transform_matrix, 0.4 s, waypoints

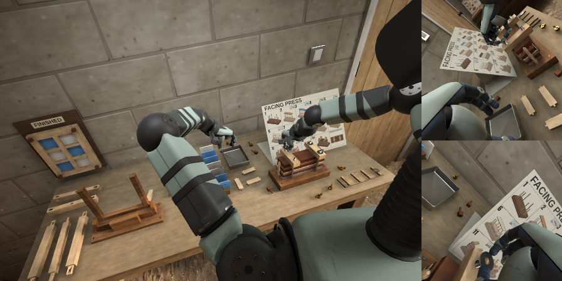R 596 -45 167, 2 0 -100, 100 6 2, 10, tips 15 23 90, 14 55 92, 5 38 54, -9 35 48. L 581 210 219, 0 0 -100, -54 84 0, 41, tips 13 -12 105, 20 -66 105, 5 -66 105, -8 -34 55. Base. Camera -93 236 779, 79 4 -61, -4 -99 -12
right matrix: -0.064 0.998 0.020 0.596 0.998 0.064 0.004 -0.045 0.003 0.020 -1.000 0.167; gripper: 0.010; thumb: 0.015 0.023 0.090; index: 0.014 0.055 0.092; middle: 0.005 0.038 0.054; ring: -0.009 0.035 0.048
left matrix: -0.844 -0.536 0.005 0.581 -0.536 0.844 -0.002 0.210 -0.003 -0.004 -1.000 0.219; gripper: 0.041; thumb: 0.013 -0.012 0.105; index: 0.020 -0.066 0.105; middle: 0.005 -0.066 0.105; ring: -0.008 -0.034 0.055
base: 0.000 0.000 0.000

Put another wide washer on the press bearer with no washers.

right matrix: -0.063 0.998 0.020 0.598 0.998 0.063 0.005 -0.047 0.003 0.020 -1.000 0.160; gripper: 0.000; thumb: 0.014 0.027 0.090; index: 0.016 0.051 0.090; ring: -0.009 0.036 0.048
left matrix: -0.845 -0.536 0.005 0.581 -0.536 0.845 -0.001 0.209 -0.004 -0.004 -1.000 0.219; index: 0.020 -0.067 0.105; middle: 0.005 -0.067 0.105
